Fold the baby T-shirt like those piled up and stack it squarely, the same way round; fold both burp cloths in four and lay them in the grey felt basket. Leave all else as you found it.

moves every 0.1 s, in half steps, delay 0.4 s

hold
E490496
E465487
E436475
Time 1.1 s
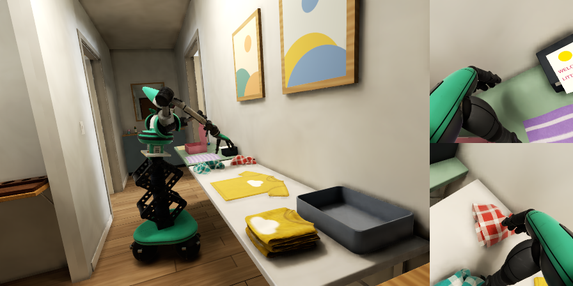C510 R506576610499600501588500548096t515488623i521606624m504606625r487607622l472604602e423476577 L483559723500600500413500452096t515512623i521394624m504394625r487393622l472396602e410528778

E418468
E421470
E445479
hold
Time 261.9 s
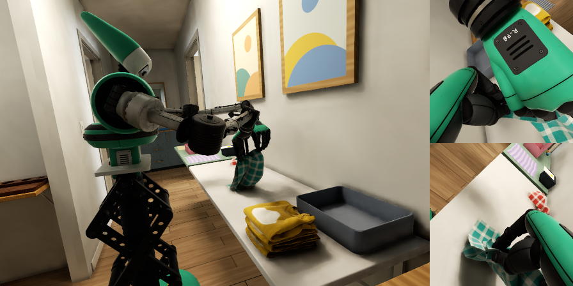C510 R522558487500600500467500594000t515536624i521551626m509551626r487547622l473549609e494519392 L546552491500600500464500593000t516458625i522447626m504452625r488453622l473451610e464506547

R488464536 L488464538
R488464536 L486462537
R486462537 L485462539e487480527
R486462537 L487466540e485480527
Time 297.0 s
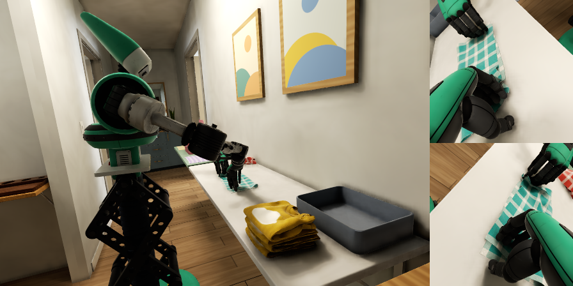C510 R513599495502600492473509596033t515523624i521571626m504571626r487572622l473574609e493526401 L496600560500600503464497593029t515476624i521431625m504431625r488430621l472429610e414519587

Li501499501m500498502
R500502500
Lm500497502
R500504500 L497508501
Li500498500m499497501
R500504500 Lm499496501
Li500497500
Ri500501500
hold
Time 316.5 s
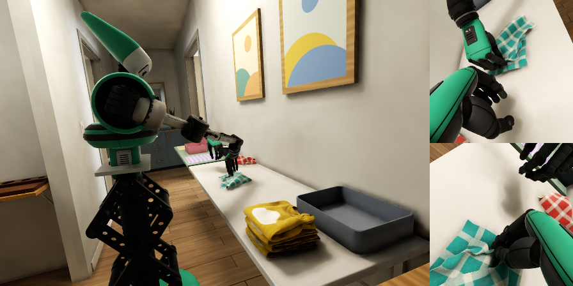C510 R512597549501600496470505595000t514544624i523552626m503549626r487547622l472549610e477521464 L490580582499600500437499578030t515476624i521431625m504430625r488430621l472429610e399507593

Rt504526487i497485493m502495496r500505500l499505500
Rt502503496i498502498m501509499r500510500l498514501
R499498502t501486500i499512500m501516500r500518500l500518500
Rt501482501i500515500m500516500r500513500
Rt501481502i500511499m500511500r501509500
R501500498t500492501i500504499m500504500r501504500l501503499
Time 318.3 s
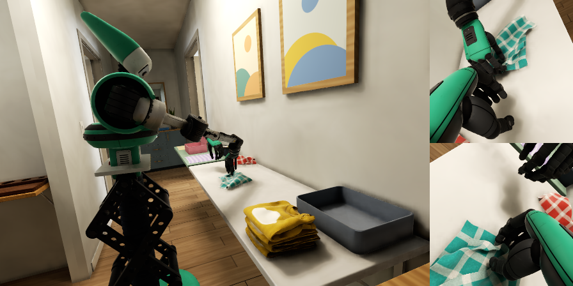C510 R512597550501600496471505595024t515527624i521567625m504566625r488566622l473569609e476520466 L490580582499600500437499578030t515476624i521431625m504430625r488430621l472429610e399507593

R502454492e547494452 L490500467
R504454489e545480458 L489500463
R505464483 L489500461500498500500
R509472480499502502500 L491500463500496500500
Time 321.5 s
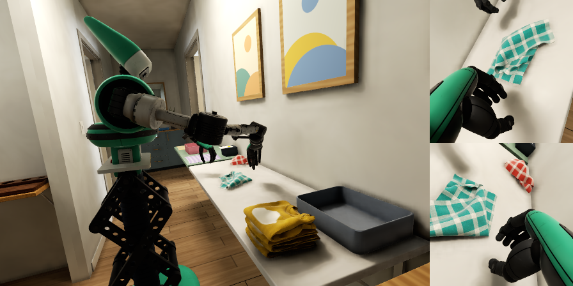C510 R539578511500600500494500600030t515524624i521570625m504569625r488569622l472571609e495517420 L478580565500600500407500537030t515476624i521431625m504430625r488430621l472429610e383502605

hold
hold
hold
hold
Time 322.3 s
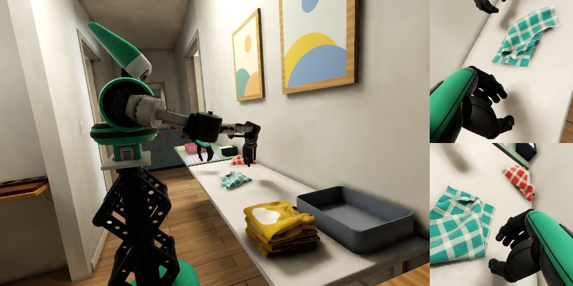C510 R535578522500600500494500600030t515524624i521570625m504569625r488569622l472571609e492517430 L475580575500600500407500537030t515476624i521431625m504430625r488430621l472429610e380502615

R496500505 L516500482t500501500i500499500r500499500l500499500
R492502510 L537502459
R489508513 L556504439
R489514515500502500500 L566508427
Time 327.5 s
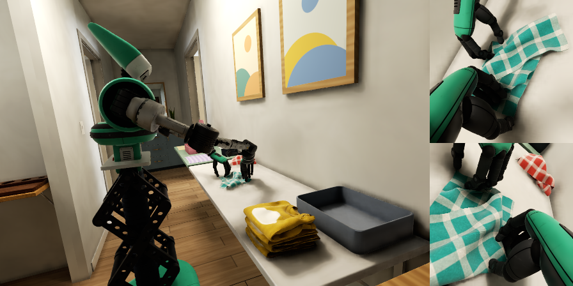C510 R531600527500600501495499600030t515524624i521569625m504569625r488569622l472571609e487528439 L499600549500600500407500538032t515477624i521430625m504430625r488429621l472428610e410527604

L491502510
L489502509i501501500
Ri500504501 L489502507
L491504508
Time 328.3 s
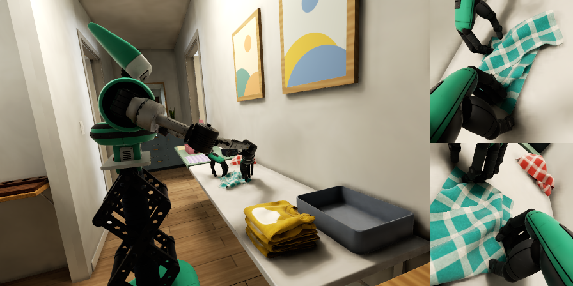C510 R531600527500600501495499600030t515524624i521569625m504569625r488569622l472571609e487528439 L495600551501600500407501538032t515477624i521429626m504430625r488429621l472428610e406526606

L496502505i499502499
hold
hold
Li500501500
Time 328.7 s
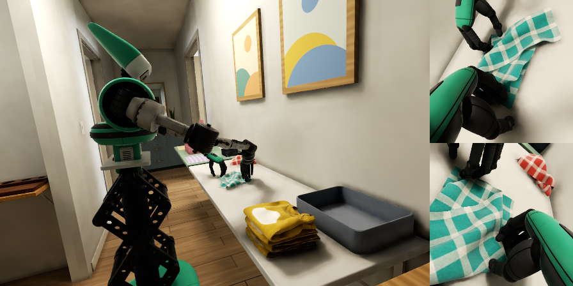C510 R531600527500600501495499600030t515524624i521569625m504569625r488569622l472571609e487528439 L493600553501600500407501538032t515477624i522429626m504430625r488429621l472428610e404525607

Ri501505500
L500502500
L497502501
L495502503i500500501
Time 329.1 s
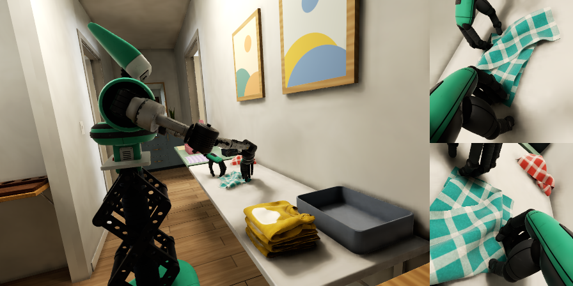C510 R531600527500600501495499600030t515524624i521569625m504569625r488569622l472571609e487528439 L493600554500600500407500538031t515477624i521431625m504430625r488429621l472428610e403525607

Ri500504501 L493502502
L493502502i501500500
L493502502i500500499
Ri500503502 L495502503
hold
Li500501500
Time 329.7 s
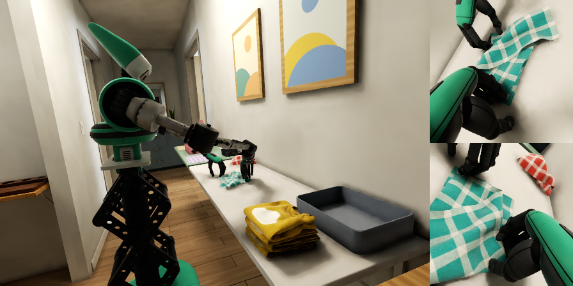C510 R531600527500600501495499600030t515524624i521570625m504569625r488569622l472571609e487528439 L492600554501600500407501538032t515477624i521430626m504430625r488429621l472428610e402524607

hold
hold
R501486498 L500482500m500499500l500499500
R501462498 L500462500
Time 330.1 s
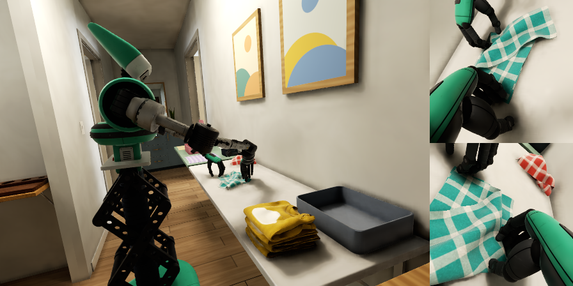C510 R531600527500600501495499600030t515524624i521569626m504569625r488569622l472571609e487528439 L491600554500600500407500538032t515477624i521429625m504430625r488429621l472428610e402524608

R500448500500500500500i500500499 L501450496500498500500
R503448499i500497499 L500450487i500499500
R509458499 L498458461500494500500
R515468499 L500468437500490500500
R522476499 L502478417499486502500
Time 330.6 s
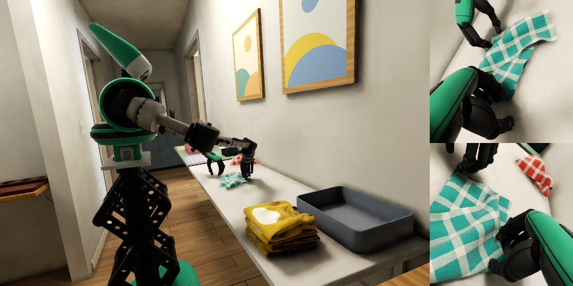C510 R531597527500600500495500600032t515524624i521573627m504569625r488569622l472571609e488526437 L491597554500600500407500538032t515477624i521430625m504429625r488429621l472427610e401523609

R523480499 L504486404499484502500
R521482501 L511492404500482500500e556544453
R519484500 L517498411500482500500e558544446
R519486500 L521510412500480500500e557548435
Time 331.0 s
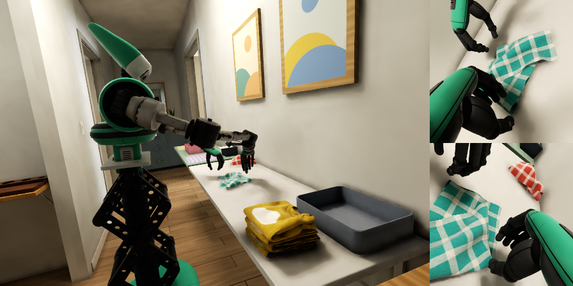C510 R533587527500600500495500600030t515524624i521570626m504569625r488569622l472571609e490523436 L490587547500600500406500533032t515477624i521429625m504429625r488429621l472427610e403523608

R519490500 L522520415500480500500e554548427
R515490501 L518528434501484498500e537538439
R509492499 L509538459501490498500
R504496499 L504542482
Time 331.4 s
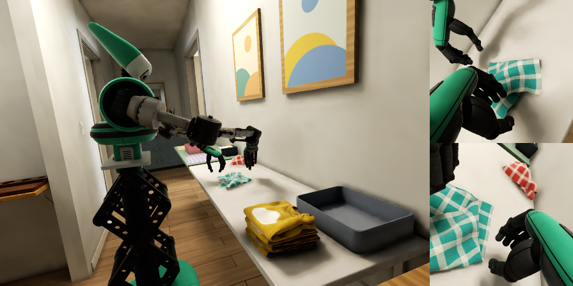C510 R538583527500600500495500600030t515524624i521570626m504569625r488569622l472571609e491520438 L493586527500600500402500520033t515477624i521429625m504429625r488429621l472427610e415533598

L500540494
L498526499
hold
hold
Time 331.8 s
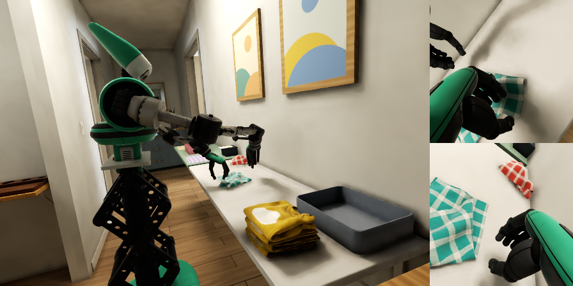C510 R541582527500600500495500600030t515524624i521570626m504569625r488569622l472571609e491519440 L497592512500600500400500508033t515477624i521429625m504429625r488429621l472427610e423541585

L500500500
hold
L497504501
L496506501
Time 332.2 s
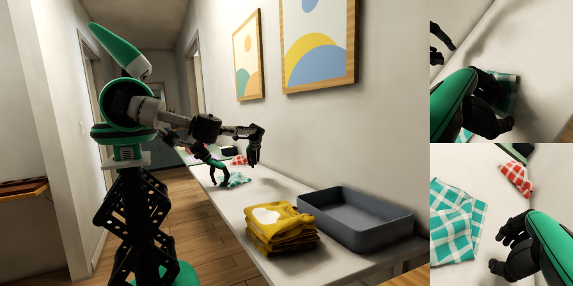C510 R541581527500600500495500600030t515524624i521570626m504569625r488569622l472571609e491519441 L497598512500600500400500508033t515477624i521429625m504429625r488429621l472427610e422543583

R500498500 L494508500
L494508498
hold
hold
L500500500
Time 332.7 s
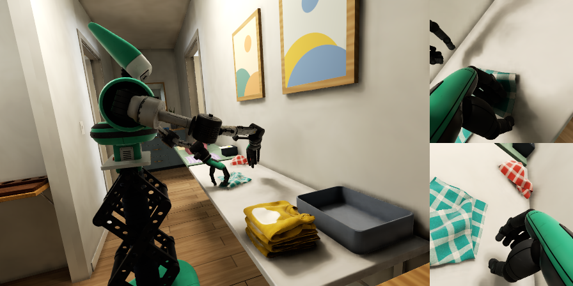C510 R541581527500600500495500600030t515524624i521570626m504569625r488569622l472571609e491519440 L496598512500600500400500508033t515477624i521429625m504429625r488429621l472427610e422544583

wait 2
L500502500
L500506500
L500508500
L500506500
L500506500
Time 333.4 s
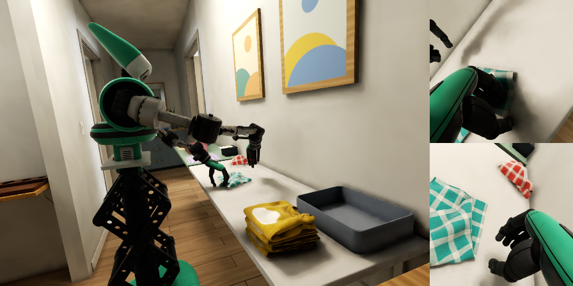C510 R541581527500600500495500600030t515524624i521570626m504569625r488569622l472571609e491519440 L496600511500600500400500508033t515477624i521429625m504429625r488429621l472427610e421544583

L498508499
hold
Lt500501500m501499500
hold
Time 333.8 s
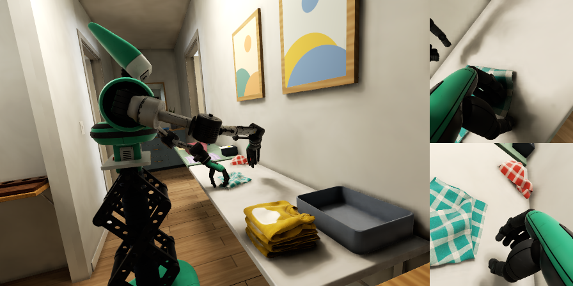C510 R541581527500600500495500600030t515524624i521570626m504569625r488569622l472571609e491519440 L496601511500600500400500508032t515477624i521429625m504429625r488429621l472427610e421544583

R500500500 Li500500501m501499501
hold
hold
Li501499500
Li501498500m499499500
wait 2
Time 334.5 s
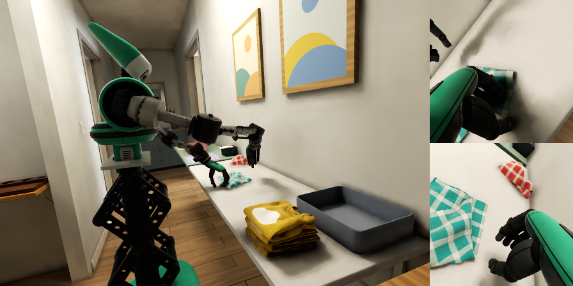C510 R541581527500600500495500600030t515524624i521570626m504569625r488569622l472571609e491519440 L496601511501600500400501508033t515477624i521430626m505429625r488429621l472427610e421544583

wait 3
Li500498501
Lm500499501
Lt501501501
hold
hold
L497508501500500500500i500498500
hold
Lt501501500
hold
hold
Lt501501500
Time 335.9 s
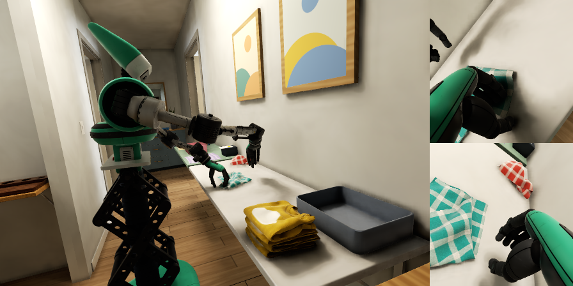C510 R541581527500600500495500600030t515524624i521570626m504569625r488569622l472571609e491519440 L496601511501600499400502508033t515477625i521429626m504429626r488429621l472427610e420545583

hold
L497506501m501500500
Lt501501500
Li500500499
hold
Lt500498500i500503500m499503500r500502500l500502500
Lt500496500m499505500r500505500l500505500
Lt500495500i500504500m500505500
Lt500495500i500505500m500505500r500505500l501506500
Lt500495500i500505500m500505500r500505500l501506500
Lt500494500i500504500m500505500r500505500l500506500
Lt500494500i500505500m500505500r500505500l500506500
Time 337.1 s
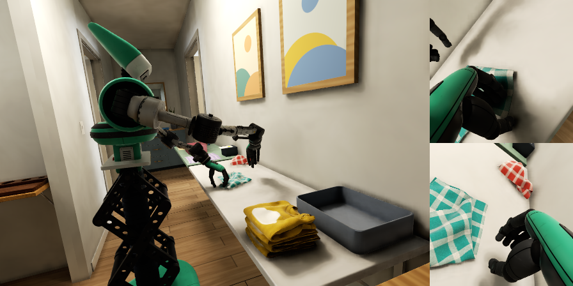C510 R541581527500600500495500600030t515524624i521570626m504569625r488569622l472571609e491519440 L496601511501600500400501508031t515477624i521430625m504432625r488431621l472429610e420545583

Lt500493500i500505500m500505500r500505500l500506500
Lt500492499i500505500m500505500r500505500l500506500
Lt500491499i500505500m500505500r500505500l500506499
Lt500492499i500505500m500505500r500505500l500506499
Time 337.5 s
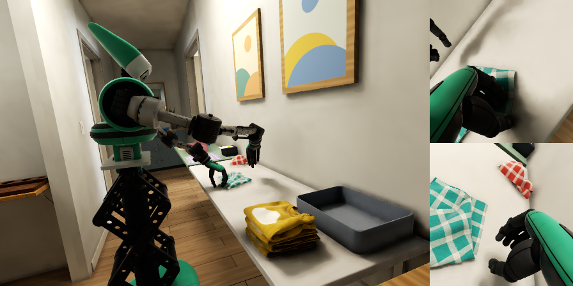C510 R541581527500600500495500600030t515524624i521570626m504569625r488569622l472571609e491519440 L495601511501600499400501508022t515474625i521436625m504438625r488438621l473437610e420544583

Lt500494500i500505500m500505500r500505500l500506500
L499508502t500494500i500505500m500505500r500505500l500505500
Lt500494500i500505500m500505500r500505500
Lt501492500i500506500m500505500r500505500
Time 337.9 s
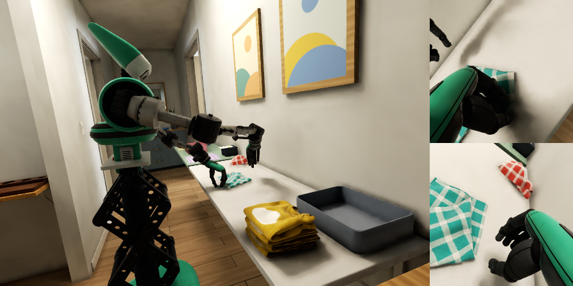C510 R541581527500600500495500600030t515524624i521570626m504569625r488569622l472571609e491519440 L495601511501600499400501508010t515468625i521442625m504444625r488444622l472444609e420544583

L499508502t501491499i500506499
Lt501491499
Lt502482493i499509496m500505497
L499508502t504467485i497517492m501509495
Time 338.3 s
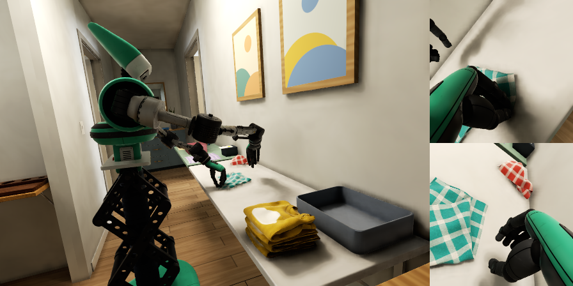C510 R541581527500600500495500600030t515524624i521570626m504569625r488569622l472571609e491519440 L496601511501600499400501508000t514463625i521448626m504450626r488450622l472451609e420544583

Lt506457476i496523488m501511493
Lt506460478
hold
Lm500510494
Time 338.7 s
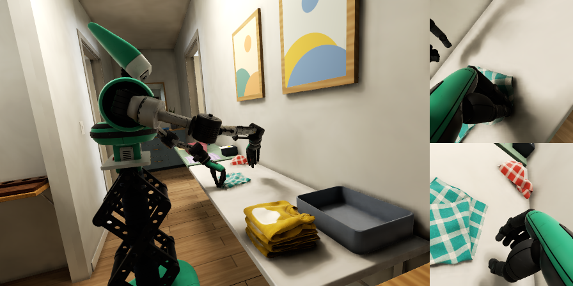C510 R541581527500600500495500600030t515524624i521570626m504569625r488569622l472571609e491519440 L496601511501600499400501508000t514459626i522450625m504453625r488453622l472451609e420544583

L499508502
hold
L497508501
hold
hold
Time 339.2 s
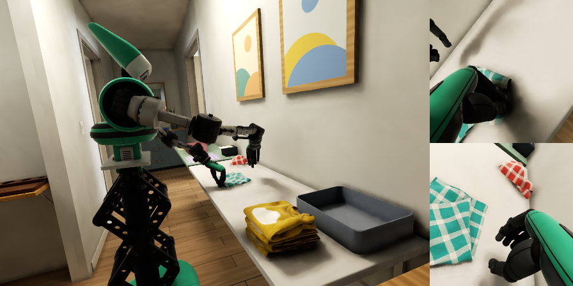C510 R541581527500600500495500600030t515524624i521570626m504569625r488569622l472571609e491519440 L496601511501600499400501508000t515452624i523450626m505454625r488453622l472451609e420545583

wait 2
L497492501
L497478503
L501470504
L499472502
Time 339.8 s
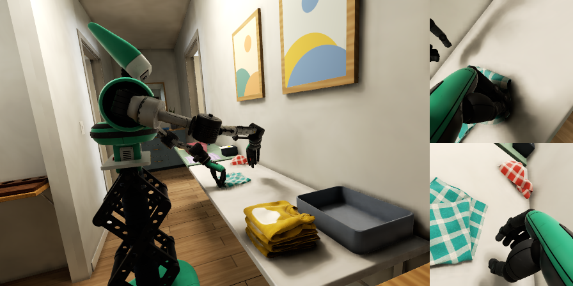C510 R541581527500600500495500600030t515524624i521570626m504569625r488569622l472571609e491519440 L496601511502600499400502508000t514451624i523451625m504454625r488453622l472451609e420545583

L499474502
L499476502t501505501i498499500m500496501r500496500l500496500
L499484502t501506501
hold
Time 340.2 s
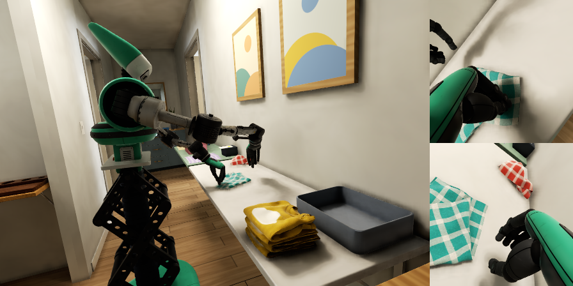C510 R541581527500600500495500600030t515524624i521570626m504569625r488569622l472571609e491519440 L496597512501600500400501508000t514451624i523450625m504454625r488453622l472451609e420544584

Lt501495498i499506498m500499500
Lt502489495i499510496m500500499
Lt502492496i499507497m499499500
Lt501498498i499505498m499498501
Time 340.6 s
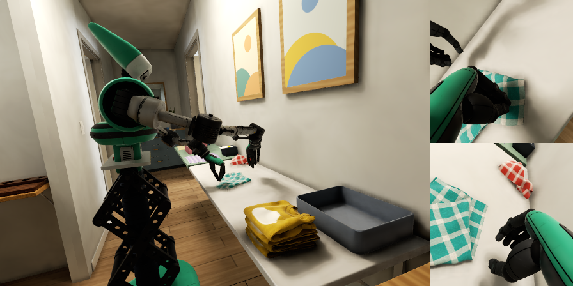C510 R541581527500600500495500600030t515524624i521570626m504569625r488569622l472571609e491519440 L495593512501600500400501508000t515455624i522447626m504453625r488450622l472448609e421543585

Lt501501499i500503499m499497501
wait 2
L498500499500504500500t500504501i500498500m499493502r500496500l500496501
L498500499500510500500t500515502i501487502m499488502r500488500l499490501
L498498499501516498500t501524501i501480501m498478502r500477501l500483501
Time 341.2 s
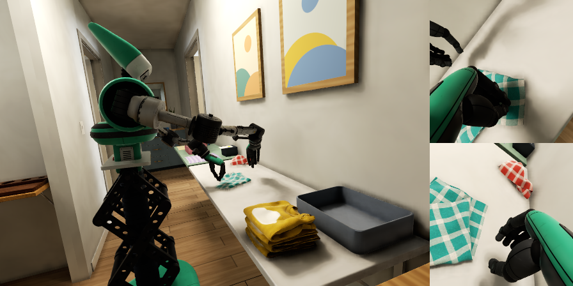C510 R541581527500600500495500600030t515524624i521570626m504569625r488569622l472571609e491519440 L495593512501600500400501508000t515455623i522447626m503452624r488449622l472447609e421543585

L498498499500520500500t500522500i499481500m500480500r500483500l501482499
L498500499500522500500t500513500m501487500r500488500
L498500499500524500500i499495499m500495499r500496499l501493499
L496500501500524500500m501499499l500497500
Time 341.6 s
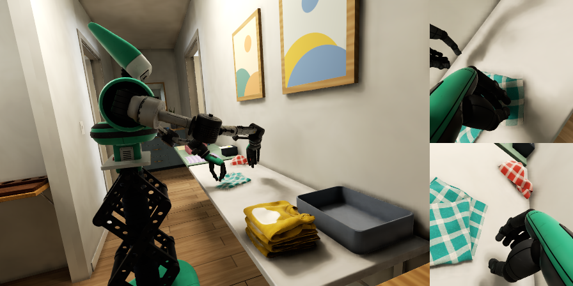C510 R541581527500600500495500600030t515524624i521570626m504569625r488569622l472571609e491519440 L495593512501600500401501513008t515464624i523440627m502442626r487442622l471440610e421542586

L496498501500522500500i500500499
L496498499500522500500t500499500e506480515
L496500499500524500500m501500500
L498498499500520500500i499501500
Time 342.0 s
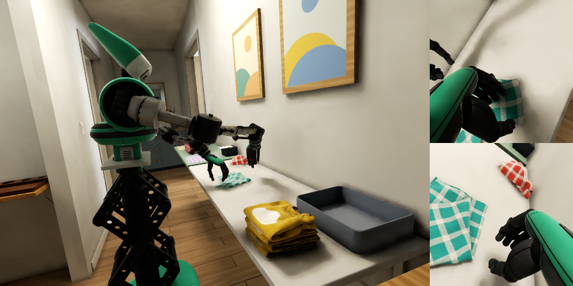C510 R541581527500600500495500600030t515524624i521570626m504569625r488569622l472571609e491519440 L495593512501600500405501530041t515481624i522425626m502426626r487426622l473424609e421540589

L498498499499514502500
L500500500500508500500
L500500500
hold
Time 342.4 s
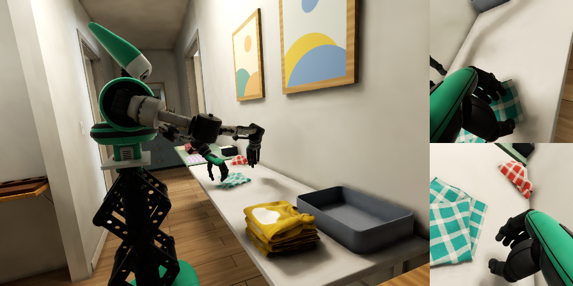C510 R541581527500600500495500600030t515524624i521570626m504569625r488569622l472571609e491519440 L494593512501600500411501546040t515481624i522426625m504426625r487426621l472424609e422536592

hold
L498510499
L498520499499500502500
L498524499
L500522500
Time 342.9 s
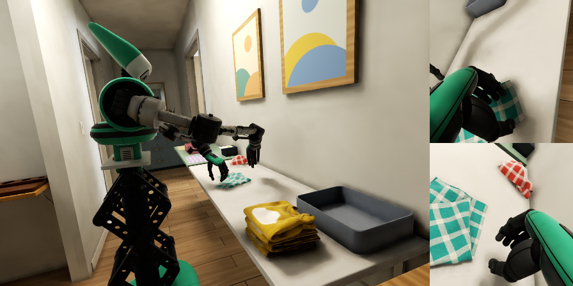C510 R541581527500600500495500600030t515524624i521570626m504569625r488569622l472571609e491519440 L494592512501600500414501551040t515481624i521427625m504426625r487426621l472424609e422535592

L499522502
L498520499
L498512499
hold
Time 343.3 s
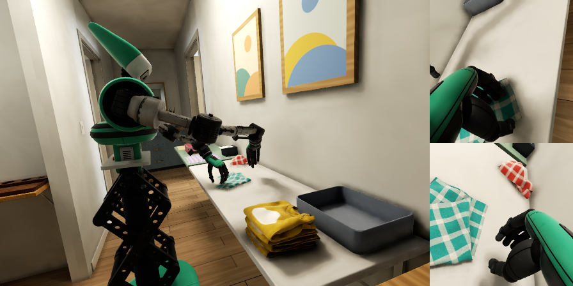C510 R541581527500600500495500600030t515524624i521570626m504569625r488569622l472571609e491519440 L494596512500600500414501551040t515481624i521427625m504426625r487426621l472424609e422536592

hold
hold
L500500500
L500504500
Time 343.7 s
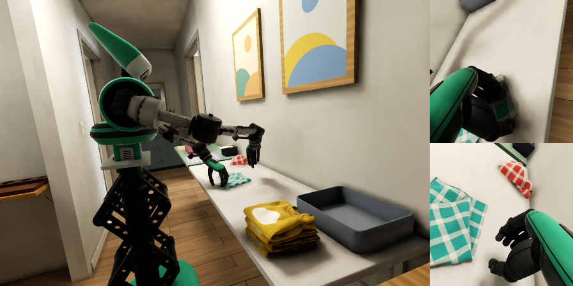C510 R541581527500600500495500600030t515524624i521570626m504569625r488569622l472571609e491519440 L493600512500600499414501551040t515481624i521427625m504426625r487426621l472424609e421537591

L500506500
L501506498
L501506498
L498508499i500499500
hold
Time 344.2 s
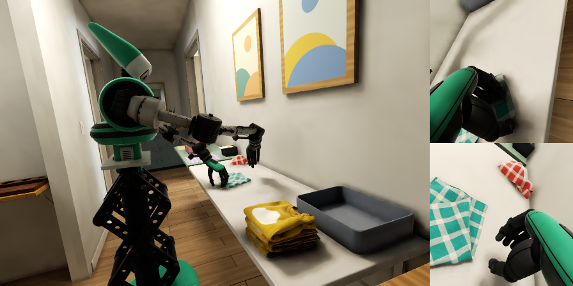C510 R541581527500600500495500600030t515524624i521570626m504569625r488569622l472571609e491519440 L494601512500600500414501551040t515481624i521427625m504426625r487426621l472424609e421537591

hold
Lt501499500
Li501498500
Lm500500501
Lt501499501
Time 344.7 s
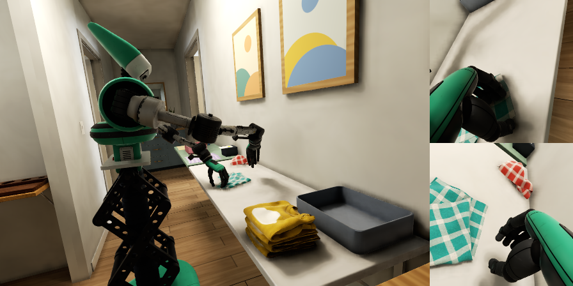C510 R541581527500600500495500600030t515524624i521570626m504569625r488569622l472571609e491519441 L494601512501600500414501551039t514481624i521427625m504426625r487426621l472424609e421538590

hold
hold
Li500501500
Lt501493500i499505501m500506500r500505500l500505500
Li499510501
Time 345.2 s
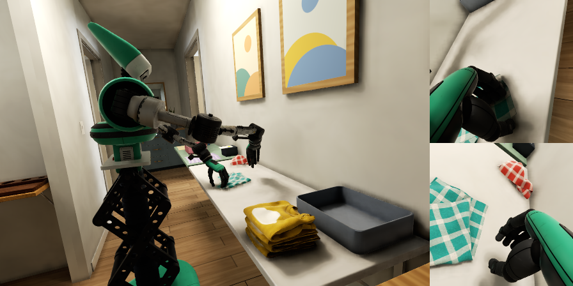C510 R541581527500600500495500600030t515524624i521570626m504569625r488569622l472571609e491519441 L494601512501600500414501551040t515481624i522426625m504426625r487426621l472424609e421538590

L499508502i500505500m500506500r500505500l500505500
L499506502t501492499i500506499m500505499r500505500l500505500
Lt501490497i500506498m500503499r500508500l500509500
Lt502476493i499513497m500505498r500507500
L500506500t503467487i499518494m500508497r500505500
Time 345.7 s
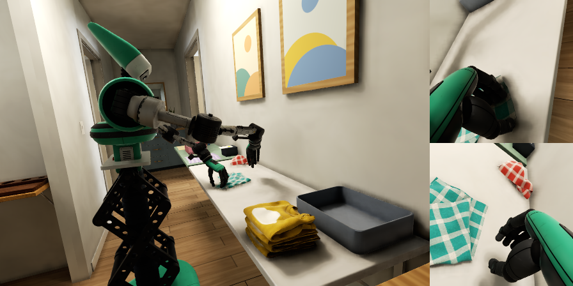C510 R541581527500600500495500600030t515524624i521570626m504569625r488569622l472571609e491519441 L494601512501600500414501551032t515478625i521431626m504431626r487430621l472428609e421537590

hold
L498504499t501488495i500509497r500503500l500503500
L498506499t501495499i500506499m500501501r500503500
Lt500500501i500504500r500503500l500503500
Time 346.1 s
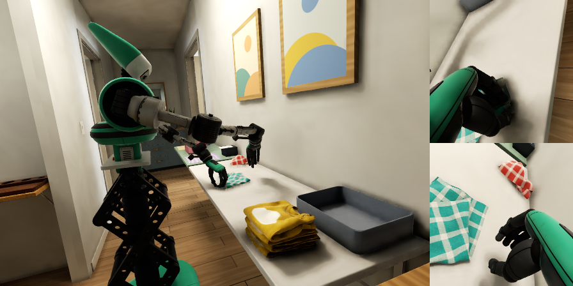C510 R541581527500600500495500600030t515524624i521570626m504569625r488569622l472571609e491519440 L494601512501600500414501551007t516461621i520442624m504437624r487438621l472437609e421538590

Lt499503502i500503500r500503500l500503500
L497508501t499504502i500502500m500500501r500503500l500503500
Lt500504502i500501500l500503500
L497508501t500504502i500500501m500499501r500502500
Lt500504502i500499501
hold
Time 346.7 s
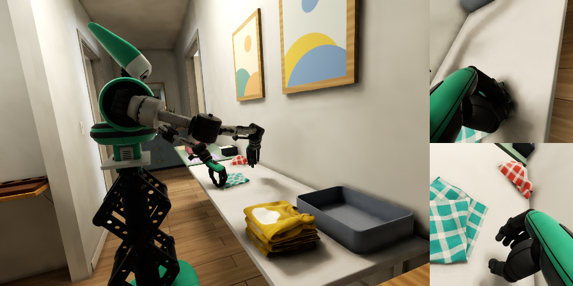C510 R541581527500600500495500600030t515524624i521570626m504569625r488569622l472571609e491519440 L494601512501600499414501551000t516458621i520444624m504441624r487443621l472441609e421538590

Lt500504501m500500501r500502500l500501500
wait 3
Lt501495499i500503500m500501500
L497508501499500502500t502483493i500509496m500505498
Lt504471486i499516493m501508497
Lt504469483i499518492m501509496r500501500l500501500
L497506503
Lr500501500l501502500
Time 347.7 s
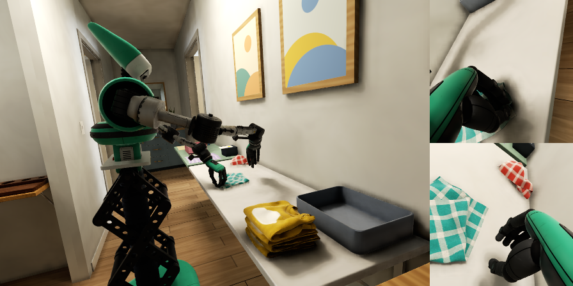C510 R541581527500600500495500600030t515524624i521570626m504569625r488569622l472571609e491519440 L494601512501600499414501551001t516460623i520446624m504443624r487447621l472445609e421538590

Lt505470483i498519491m500508496r500502500l501502500
hold
Ll500501500
L498508499
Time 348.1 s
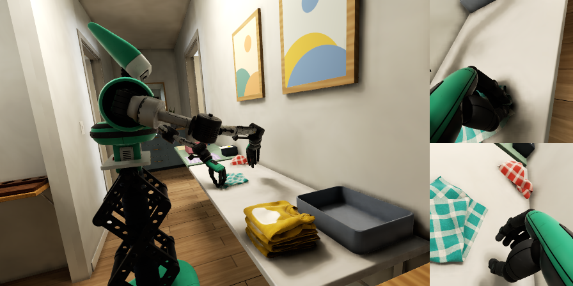C510 R541581527500600500495500600030t515524624i521570626m504569625r488569622l472571609e491519441 L494601512501600499414501551000t515457622i522447624m505445624r487448621l472446609e421538590

Ll500501500
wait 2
L499492504
L498478506m500509497
L503466509
L501464515i497519491
L502468520500504500500t505471484i497520491m501509496r500501500
